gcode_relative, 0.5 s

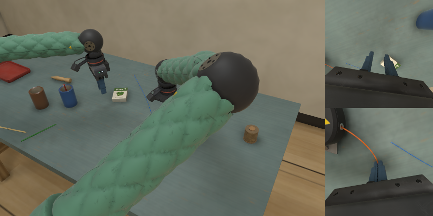R 783 -381 25, 0 0 -100, 37 93 0, 1. L 780 -103 129, 0 0 -100, 76 65 -1, 30. Camera -53 -599 742, 76 22 -62, 24 -97 -5

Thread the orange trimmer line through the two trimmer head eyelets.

T1 G91 G1 X-30.9 Y6.1 Z4.8 A-0.7 B-1.5 C14.3 S0.0
T2 G91 G1 X0.1 Y0.1 Z-0.1
